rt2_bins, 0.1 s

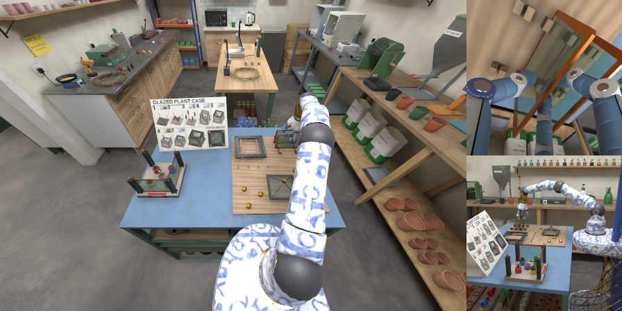R 699 -177 999, 17 1 -99, 99 3 17, 22, tips 0 -19 146, 16 9 146, -16 9 147. Base. Head 0 49. Camera 18 151 1605, 66 0 -75, 0 -100 0

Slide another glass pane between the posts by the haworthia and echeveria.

0 128 128 128 128 128 128 232 128 128 128 128 128 128 128 128 128 128 128 128 128 128
